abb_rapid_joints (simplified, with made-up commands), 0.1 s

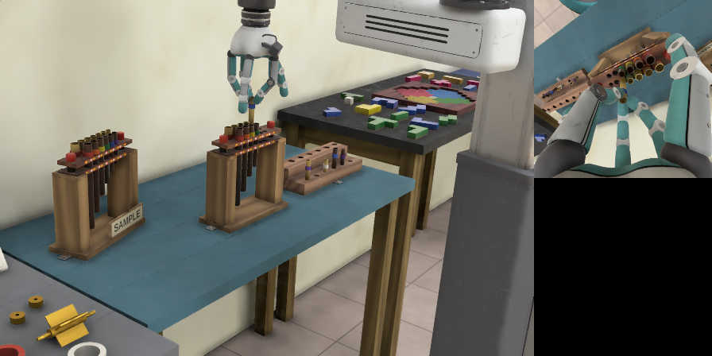R joints -10 41 114 0 24 -12, 521 79 872, 0 0 -100, 93 37 0, 7, tips 0 -11 146, 89 -29 145, 6 9 146, -7 10 146, -89 -29 145. Torso joints 770. Base. Camera -609 1001 1223, 71 -61 -34, -64 -77 5
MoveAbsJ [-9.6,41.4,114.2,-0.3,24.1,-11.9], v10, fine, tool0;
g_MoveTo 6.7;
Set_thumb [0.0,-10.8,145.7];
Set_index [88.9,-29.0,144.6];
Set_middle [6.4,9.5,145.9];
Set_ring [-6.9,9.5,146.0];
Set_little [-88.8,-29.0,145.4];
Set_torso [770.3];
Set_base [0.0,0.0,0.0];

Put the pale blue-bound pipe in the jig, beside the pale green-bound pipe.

MoveAbsJ [-9.6,41.6,114.1,-0.3,24.0,-11.9], v10, fine, tool0;
g_MoveTo 0.0;
Set_thumb [0.0,2.5,137.8];
Set_index [89.0,-29.1,144.6];
Set_middle [-2.3,-0.6,138.0];
Set_ring [0.3,-0.4,138.7];
Set_little [-88.7,-29.1,145.5];
